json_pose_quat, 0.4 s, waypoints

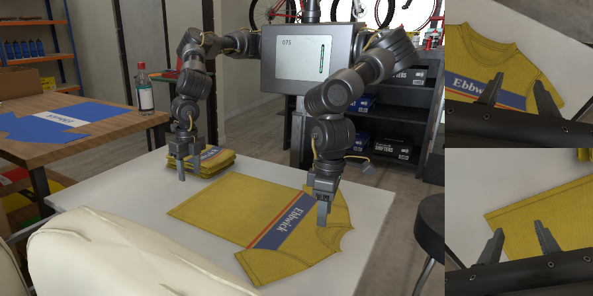R 650 -154 110, 0 0 -100, -99 17 0, 52. L 663 277 112, -1 0 -100, 99 12 -1, 52. Base. Camera 1351 452 560, -77 -52 -37, -55 83 -3
{"right": {"position": [0.650, -0.154, 0.110], "rotation": [0.002, 0.644, -0.765, -0.001], "gripper": 0.052}, "left": {"position": [0.663, 0.277, 0.112], "rotation": [0.003, -0.663, -0.749, 0.002], "gripper": 0.052}, "base": [0.000, 0.000, 0.000]}

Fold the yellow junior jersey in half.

{"right": {"position": [0.664, -0.152, 0.072], "rotation": [0.002, 0.697, -0.717, -0.001]}, "left": {"position": [0.677, 0.271, 0.073], "rotation": [0.001, -0.714, -0.700, 0.000]}}
